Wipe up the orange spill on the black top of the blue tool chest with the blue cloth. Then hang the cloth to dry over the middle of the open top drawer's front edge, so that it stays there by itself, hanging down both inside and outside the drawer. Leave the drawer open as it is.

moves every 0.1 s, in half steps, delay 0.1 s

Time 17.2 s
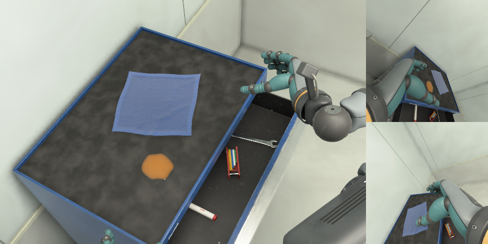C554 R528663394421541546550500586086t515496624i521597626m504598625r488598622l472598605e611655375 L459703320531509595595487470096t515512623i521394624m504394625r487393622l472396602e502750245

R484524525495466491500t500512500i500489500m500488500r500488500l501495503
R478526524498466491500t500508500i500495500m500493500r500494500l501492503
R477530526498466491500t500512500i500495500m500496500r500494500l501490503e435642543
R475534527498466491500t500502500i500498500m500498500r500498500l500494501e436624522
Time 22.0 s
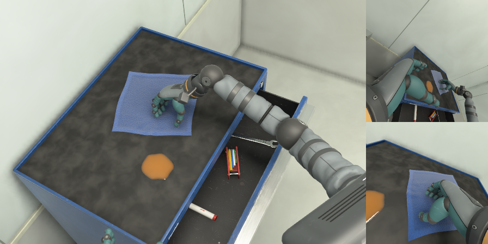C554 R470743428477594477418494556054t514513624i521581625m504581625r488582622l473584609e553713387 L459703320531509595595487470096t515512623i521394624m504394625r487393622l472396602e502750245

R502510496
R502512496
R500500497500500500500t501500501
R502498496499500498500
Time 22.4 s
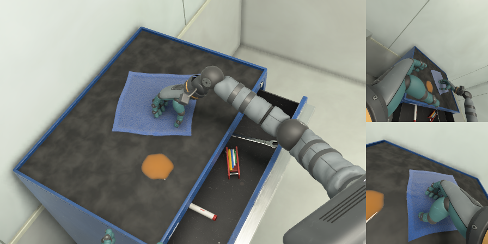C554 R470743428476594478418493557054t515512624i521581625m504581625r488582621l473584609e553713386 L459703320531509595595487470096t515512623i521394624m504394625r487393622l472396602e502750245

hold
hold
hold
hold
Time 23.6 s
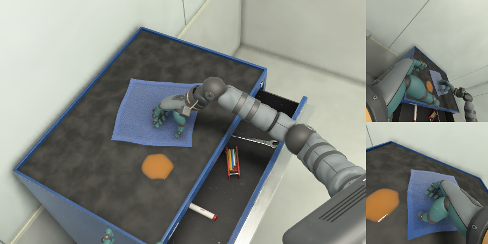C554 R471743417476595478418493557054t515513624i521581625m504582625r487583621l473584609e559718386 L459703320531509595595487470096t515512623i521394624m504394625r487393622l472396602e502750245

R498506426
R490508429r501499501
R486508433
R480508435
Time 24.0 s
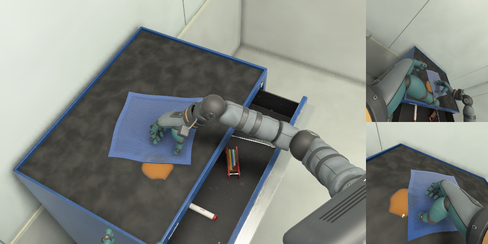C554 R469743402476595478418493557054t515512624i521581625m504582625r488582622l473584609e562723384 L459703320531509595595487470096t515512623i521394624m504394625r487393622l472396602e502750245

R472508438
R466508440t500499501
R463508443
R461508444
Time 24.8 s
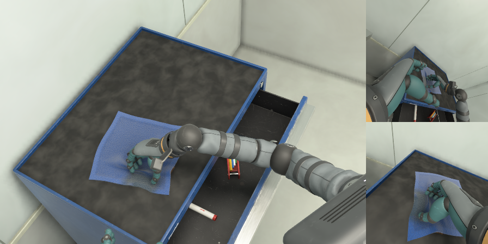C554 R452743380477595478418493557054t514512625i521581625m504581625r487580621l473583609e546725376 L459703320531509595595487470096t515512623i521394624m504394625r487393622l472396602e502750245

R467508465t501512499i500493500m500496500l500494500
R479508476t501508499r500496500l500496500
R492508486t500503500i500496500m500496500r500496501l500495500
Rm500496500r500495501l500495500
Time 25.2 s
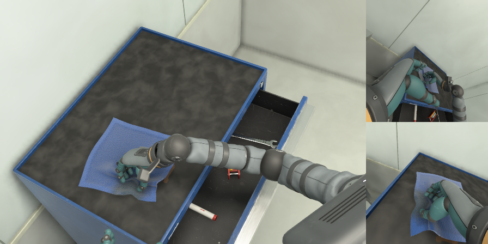C554 R447743375476595478418493557039t515522624i521574625m504577625r488574621l473576609e541725373 L459703320531508595595487470096t515512623i521394624m504394625r487393622l472396602e502750245

Rr500495501l500496500
Ri500499500r500495500l500497500
Rt500499500m500498500l500497500
hold
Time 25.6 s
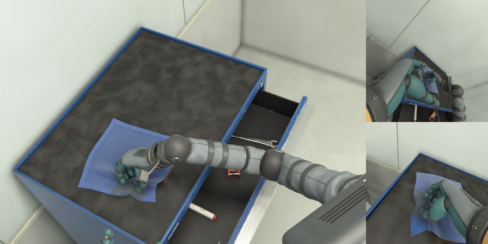C554 R447743375476595478418492557037t515521624i521573625m504574625r488571621l473571609e541725373 L459703320531508595595487470096t515512623i521394624m504394625r487393622l472396602e502750245

R504496499
R506480501498498497500
R505466506503490500500r500498500
R506458511511480501500t500497500i500504500m500504500r500509500l500509500
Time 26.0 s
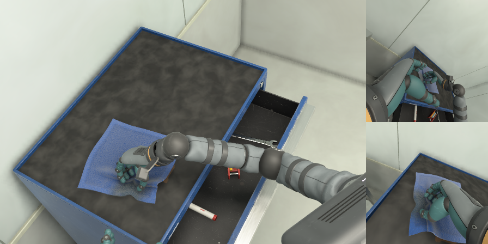C554 R447740376478595478416493554037t515520624i521572625m504573625r488568621l473570609e540723374 L459703320531508595595487470096t515512623i521394624m504394625r487393622l472396602e502750245

R507460512516472501500t500492500i500509500m500509500r500513500l500514500
R507464515518470501500r500512500
R509470521518468501500
R511476527517468502500
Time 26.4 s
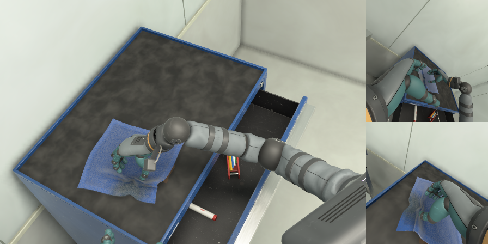C554 R449732379482597486406488532053t515513624i521581625m504581625r488581621l472583609e540717378 L459703320531508595595487470096t515512623i521394624m504394625r487393622l472396602e502750245

R513482533517470502500
R515488532518470501500
R515492532518470501500
R515496532518470501500
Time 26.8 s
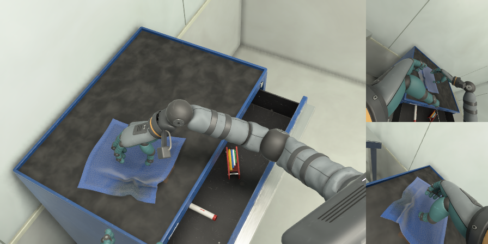C554 R451730387484599495402484508054t515513624i521581625m504582625r488581621l472583609e542714381 L459703320531508595595487470096t515512623i521394624m504394625r487393622l472396602e502750245

R514498535518470501500
R516500533518468501500
R516502533518468501500
R516502533517470502500
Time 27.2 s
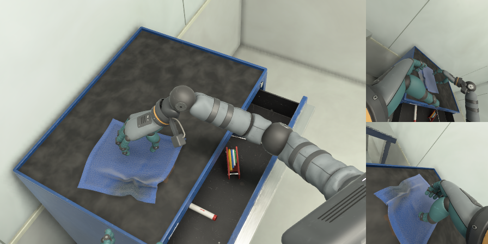C554 R454730394484599503402485485054t515512624i521581625m504582625r488581621l472583609e543711383 L459703320531509595595487470096t515512623i521394624m504394625r487393622l472396602e502750245

R515504532518470501500
R515506532520468502500
R516508531518468501500
R517510532518470501500
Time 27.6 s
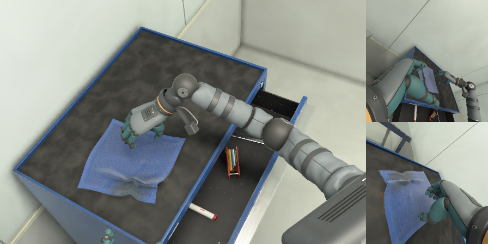C554 R457731402481597512409487461054t515512624i521581625m504582625r488581621l472583609e544708384 L459703320531509595595487470096t515512623i521394624m504394625r487393622l472396602e502750245

R515510532518470501500
R515514529518470501500
R512510519514478502500
R506504508507490499500
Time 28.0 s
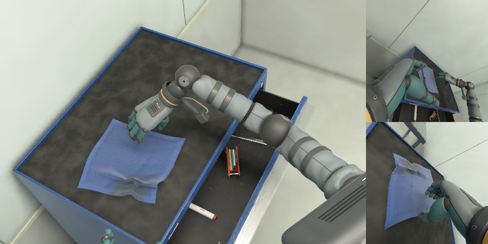C554 R460734410477595520421494439054t515512624i521581625m504582625r488581621l472583609e543705385 L459703320531509595595487470096t515512623i521394624m504394625r487393622l472396602e502750245

hold
hold
R505500494
R518508481501502502500
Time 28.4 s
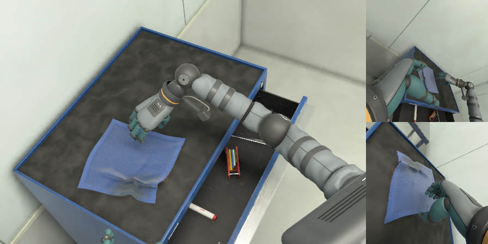C554 R460734410477595521421495438054t515512624i521581625m504582625r488581621l472583609e542705385 L459703320531509595595487470096t515512623i521394624m504394625r487393622l472396602e502750245

R534516469
R542528462501502502500
R539536465
R524538476
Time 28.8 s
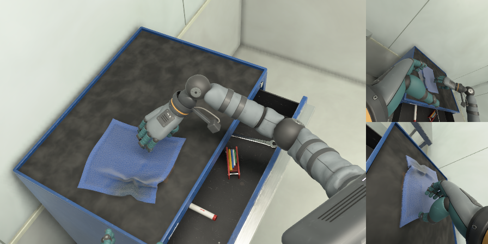C554 R468740403476594523420495440054t515512624i521581625m504582625r488581621l472583609e554714386 L459703320531509595595487470096t515512623i521394624m504394625r487393622l472396602e502750245

R510532490
R503518498
hold
Rt501500501
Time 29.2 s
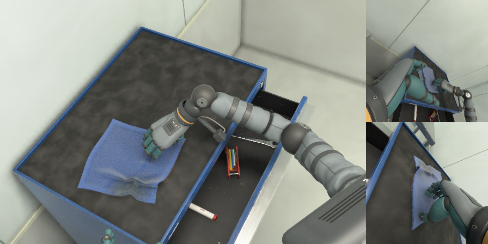C554 R469744402476594523420494440054t514513624i521581625m504582625r488581621l472583609e556717386 L459703320531509595595487470096t515512623i521394624m504394625r487393622l472396602e502750245

R502504499
Rt502503500i500497500m500498500r500497500l500497500
Rt501505500i500495500m500495500r500495500l500495500
Ri500495500l500495500
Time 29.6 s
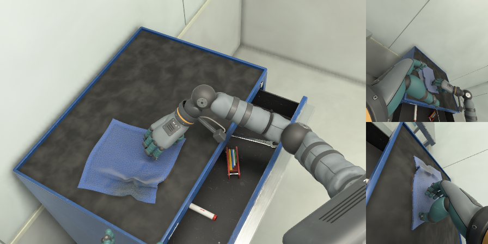C554 R469744402476594523420495440052t514513624i521580625m504581625r488580621l472582609e556717386 L459703320531509595595487470096t515512623i521394624m504394625r487393622l472396602e502750245

R502506499t501505500i500495500m500495500r500495500l500495500
Rt502504500i500495500m500495500r500495500l500495500
Rt502504500i500495500m500495500r500495500l500495500
Rt502504500i500495500m500495500r500495500l500495500
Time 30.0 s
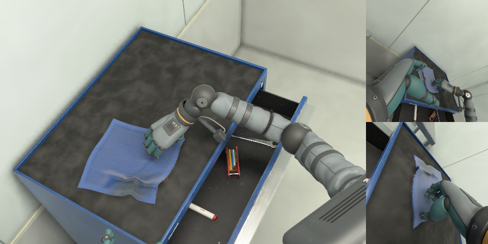C554 R469744402476594523420495440042t513517624i521574625m504574625r488574621l472575609e556717386 L459703320531509595595487470096t515512623i521394624m504394625r487393622l472396602e502750245

Rt502505500i500495500m500495500r500495500l500495500
R500506497i500495500m500495500r500495500l500495500
Rt502505500i500495500m500495500r500495500l500495500
Rt502505500i500495500m500495500r500495500l500495500
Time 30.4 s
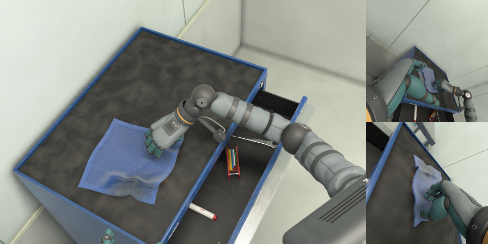C554 R469744402476594523420494440033t513520624i521569625m504568625r488567621l472569609e556717386 L459703320531508595595487470096t515512623i521394624m504394625r487393622l472396602e502750245

Rt502505500i500495500m500495500r500495500l500495500
Rt502505500i501495500m500495500r500495500l500495500
Rt502505500i501494500m500495500r500495500l500495500
Rt502505500i500494500m500495500r500495500l500495500
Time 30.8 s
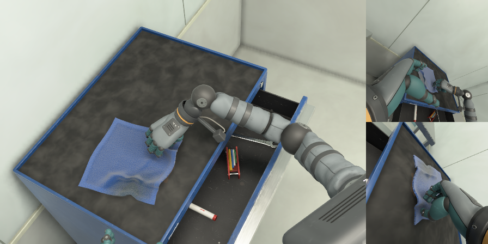C554 R468744402476594523421494440022t514525624i521563626m504561625r488560622l472562609e556717386 L459703320531508595595487470096t515512623i521394624m504394625r487393622l472396602e502750245

Rt501505500i500494499m500495500r500495500l500495500
R504508499502500499500t501505500i500493499m500495500r500495500l501495500
Rt501505500i500494500m500495500r500495500l501495500
Rt501505500m500495500r500495500l500495500
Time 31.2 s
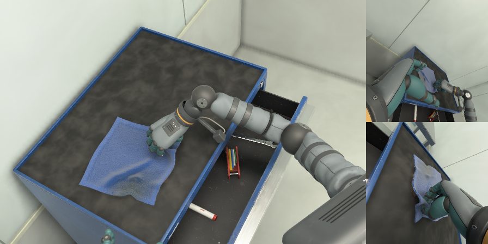C554 R468744402476594523420494440011t514530624i521557625m504555625r488555622l472556609e556717386 L459703320531508595595487470096t515512623i521394624m504394625r487393622l472396602e502750245

Rt501505500i500494500m500495500r500495500l500495500
R503508500t501505500i500493499m500495500r500495500l500495500
Rt501506500i500492498m500495499r500496500
Rt501507500i500497499m500496499
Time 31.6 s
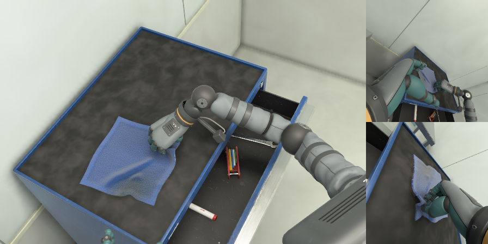C554 R468743401476594523420494440003t514533625i521552626m504550626r488549622l472550609e556717386 L459703320531508595595487470096t515512623i521394624m504394625r487393622l472396602e502750245

Rt501504499i500497499m500498499
Rt503520494i499488496m501493497
Rt505534484i498480491m501488494
Rt507543476i497475487m501485492
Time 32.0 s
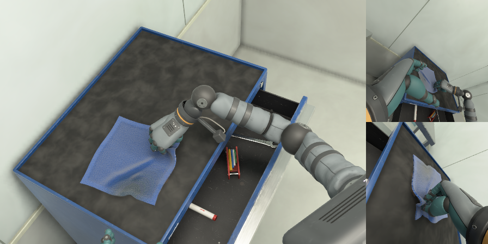C554 R468743402476594523420494440001t514535625i521551626m504550627r488547622l472549609e556717386 L459703320531508595595487470096t515512623i521394624m504394625r487393622l472396602e502750245

hold
Ri497475487
hold
hold
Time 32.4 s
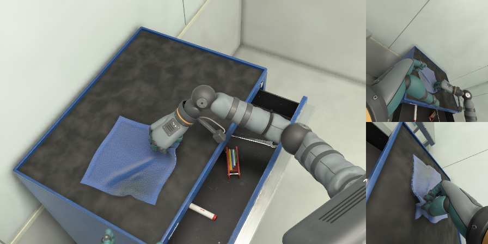C554 R468743402476594523420494440000t515536625i521551626m505550627r488547622l472549609e556717386 L459703320531508595595487470096t515512623i521394624m504394625r487393622l472396602e502750245

R516490498494504499500
R529470498487510500500t506542477
R537446499481516502500
R546432497477520503500
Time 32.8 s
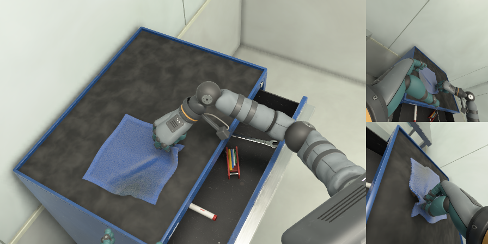C554 R472739401477596518417490444000t515536625i522551626m505550627r488547622l472549609e559717387 L459703320531509595595487470096t515512623i521394624m504394625r487393622l472396602e502750245

R552424495475522504500
R555422495474522502500
R558422496474522502500
R559422495474522502500
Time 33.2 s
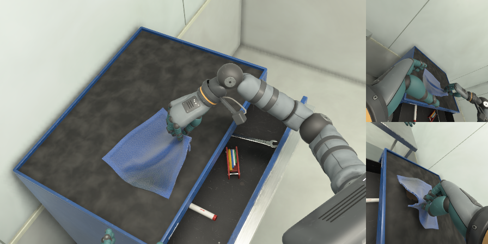C554 R485721400475597503409478464000t515536624i522551626m505550627r488547622l472549609e571712391 L459703320531509595595487470096t515512623i521394624m504394625r487393622l472396602e502750245

R565424492481516502500
R568422493486512501500
R569422492488510501500
R571426490488510501500
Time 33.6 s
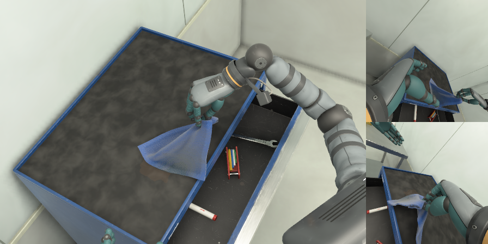C554 R499704398473596494407472477000t514537624i522551626m505551627r488547622l472549609e581706393 L459703320531509595595487470096t515512623i521394624m504394625r487393622l472396602e502750245

R569432492488508501500
R563438494490508500500
R552450492492506499500
R542460492494504499500
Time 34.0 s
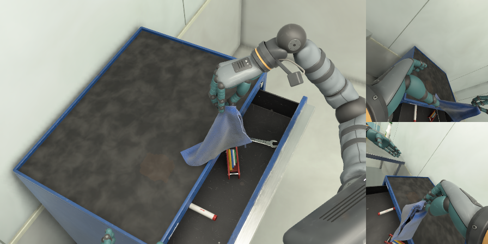C554 R512692397472595489406470485000t514537624i522551626m505551627r488547622l472549609e588702393 L459703320531509595595487470096t515512623i521394624m504394625r487393622l472396602e502750245

R525478496497502500500
R509492495
hold
R500500497
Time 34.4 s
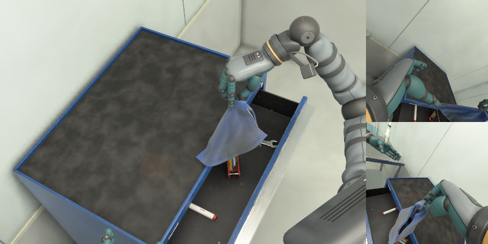C554 R516688396472595487406470487000t514537624i522551626m505551627r488547622l472549609e591699393 L459703320531509595595487470096t515512623i521394624m504394625r487393622l472396602e502750245

hold
hold
hold
hold
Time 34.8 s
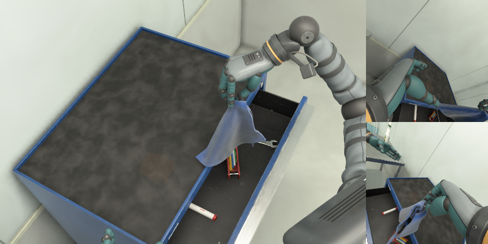C554 R516688396472595487406470487000t514537624i522551626m505551627r488547622l472549609e591699393 L459703320531509595595487470096t515512623i521394624m504394625r487393622l472396602e502750245

hold
hold
hold
hold
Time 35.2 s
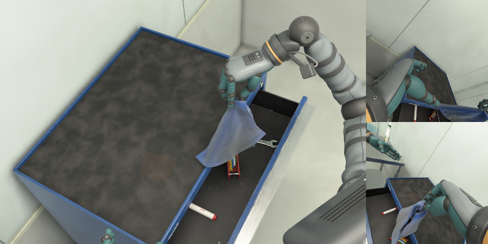C554 R516688396472595487406470487000t514537624i522551626m505551627r488547622l472549609e591699393 L459703320531509595595487470096t515512623i521394624m504394625r487393622l472396602e502750245

hold
hold
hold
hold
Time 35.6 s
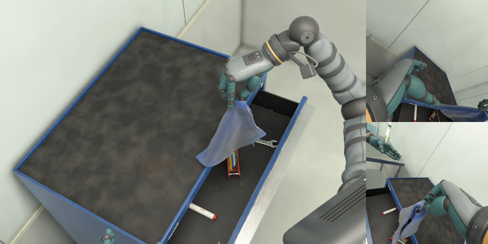C554 R516688396472595487406470487000t514537624i522551626m505551627r488547622l472549609e591699393 L459703320531509595595487470096t515512623i521394624m504394625r487393622l472396602e502750245

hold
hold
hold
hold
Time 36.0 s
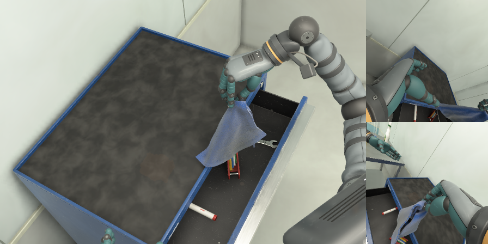C554 R516688396472595487406470487000t514537624i522551626m505551627r488547622l472549609e591699393 L459703320531509595595487470096t515512623i521394624m504394625r487393622l472396602e502750245

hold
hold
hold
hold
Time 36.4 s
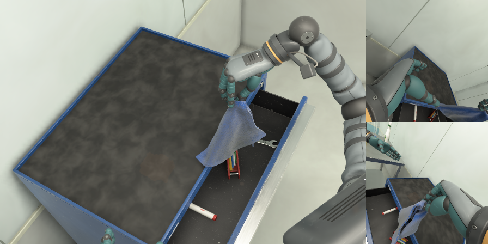C554 R516688396472595487406470487000t514537624i522551626m505551627r488547622l472549609e591699393 L459703320531509595595487470096t515512623i521394624m504394625r487393622l472396602e502750245

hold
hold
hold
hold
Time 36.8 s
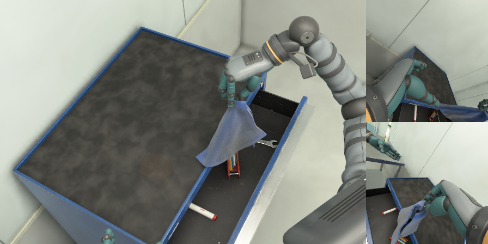C554 R516688396472595487406470487000t514537624i522551626m505551627r488547622l472549609e591699393 L459703320531509595595487470096t515512623i521394624m504394625r487393622l472396602e502750245

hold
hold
R505520494500502500500
R511544491
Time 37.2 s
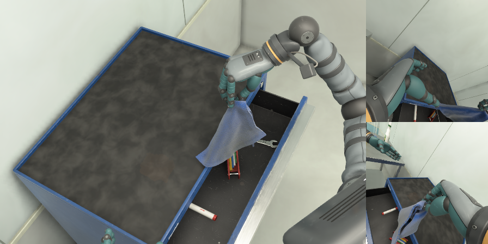C554 R516688396471595487406470487000t514537624i522551626m505551627r488547622l472549609e591699393 L459703320531509595595487470096t515512623i521394624m504394625r487393622l472396602e502750245

R514562489
R517574486498500501500
R519586485
R521590484500500500500
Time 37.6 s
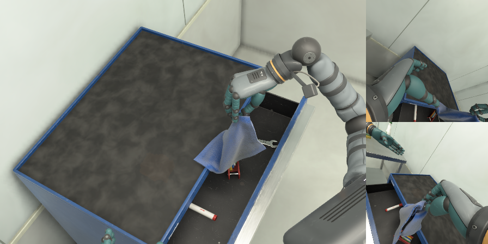C554 R519703394471595487406469488000t514537624i522551626m505551627r488547622l472549609e595710388 L459703320531509595595487470096t515512623i521394624m504394625r487393622l472396602e502750245

R522590483
R526588482
R534578479
R540568474500502500500
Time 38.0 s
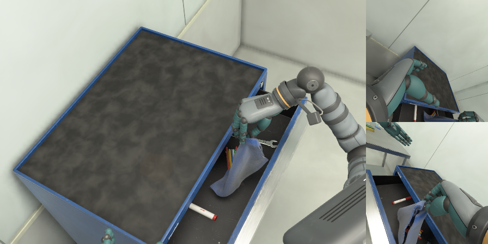C554 R524723391471595487406469488000t514537624i522551626m505551627r488547622l472549609e598728377 L459703320531509595595487470096t515512623i521394624m504394625r487393622l472396602e502750245

R548554470
R553540467
R556528464
R560520463
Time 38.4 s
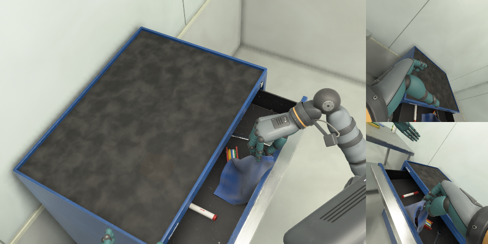C554 R535734384470594487406468489000t514537624i522551626m505551627r488547622l472549609e603739362 L459703320531509595595487470096t515512623i521394624m504394625r487393622l472396602e502750245

R560520463e543504441
R559524465e546498439
R554526468
R546528472e529498442
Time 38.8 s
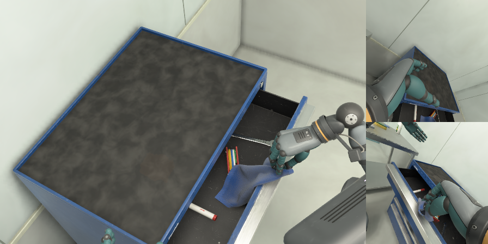C554 R548739377470595487406469489000t514537624i522551626m505551627r488547622l472549609e612741348 L459703320531509595595487470096t515512623i521394624m504394625r487393622l472396602e502750245

R539530475e534490446
R534534479e523492449
R532536480
R529538482
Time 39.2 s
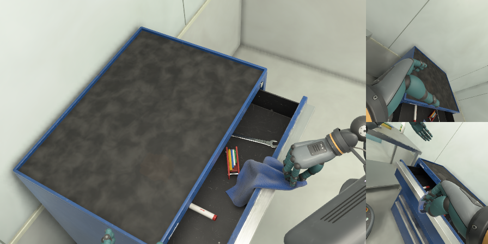C554 R556746372470595487406469488000t514537624i522551626m505551627r488547622l472549609e617740335 L459703320531509595595487470096t515512623i521394624m504394625r487393622l472396602e502750245

R525536486
R519530488e509492470
R511518491502500499500e512490483
hold
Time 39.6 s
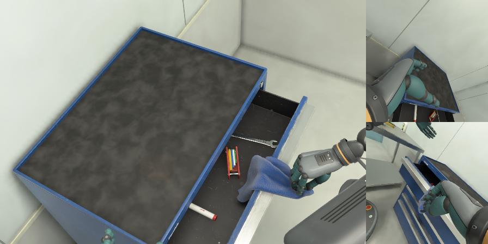C554 R561754369470595487406469488000t514537624i522551626m505551627r488547622l472549609e619739325 L459703320531509595595487470096t515512623i521394624m504394625r487393622l472396602e502750245

hold
hold
hold
hold
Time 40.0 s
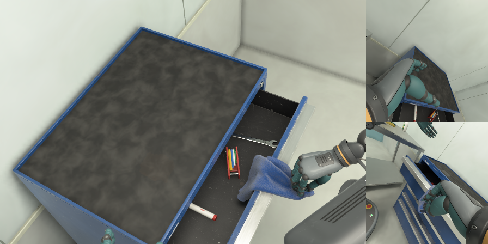C554 R561754369471595487406469488000t514537624i522551626m505551627r488547622l472549609e619739325 L459703320531509595595487470096t515512623i521394624m504394625r487393622l472396602e502750245

R500500500
hold
hold
R502500499
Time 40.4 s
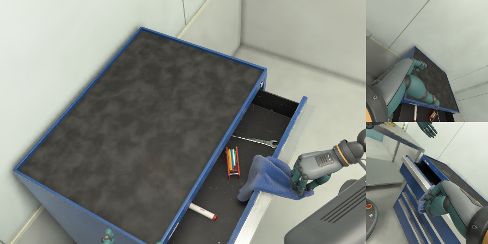C554 R560754369471595487406469488000t514537624i522551626m505551627r488547622l472549609e619739325 L459703320531509595595487470096t515512623i521394624m504394625r487393622l472396602e502750245

hold
hold
Rt506540478
Rt504529487i498485493m500493495r499506501l498506501
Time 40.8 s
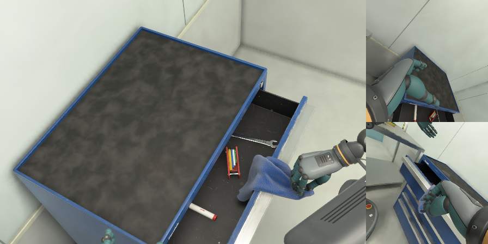C554 R560754369471595487406469488000t514537624i522551626m505551627r488547622l472549609e619739325 L459703320531509595595487470096t515512623i521394624m504394625r487393622l472396602e502750245

Rt502504497i499506499m499512500r499517501l498516501
Rt501485500i500520500m499519499r499524500l500522500
Rt500481500i499520500m499517499r500519499
Rt501480501i498519499m500514499r501511499
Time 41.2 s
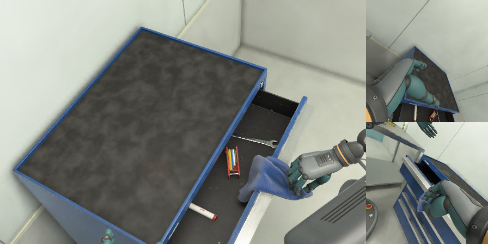C554 R560754369471595487406469488017t515532624i522563626m504565626r487566622l471567610e619739325 L459703320531509595595487470096t515512623i521394624m504394625r487393622l472396602e502750245

Rt500492500i499507499m500506499l501506499
Rt500499501i500501500
Rt500502500r500501500
hold
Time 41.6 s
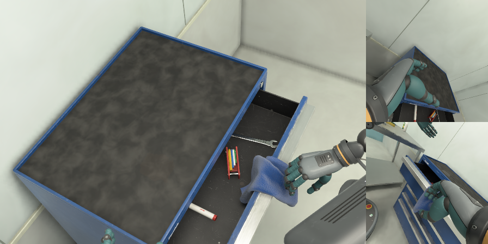C554 R560754369471595487406469488039t515519625i521574625m504573625r488573622l472575609e619739325 L459703320531509595595487470096t515512623i521394624m504394625r487393622l472396602e502750245

hold
hold
hold
hold
